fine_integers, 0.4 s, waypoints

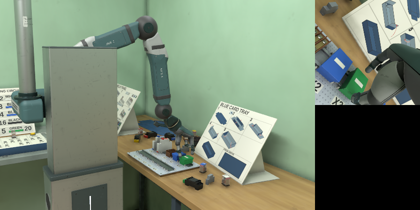R -69 -495 64, -20 0 -98, -1 -100 0, 35, tips 15 12 124, 15 79 125, 6 45 63. Base. Camera -1190 366 556, 83 -52 -19, -53 -85 2
-6905,-49501,6387,31231,-174,-3076,3453,1477,1222,12438,1472,7856,12549,636,4495,6345,0,0,0

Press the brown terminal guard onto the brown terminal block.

-6907,-49437,8538,31260,-179,-3074,4321,1472,694,12445,1467,8608,12483,636,4394,7231,-2,0,0
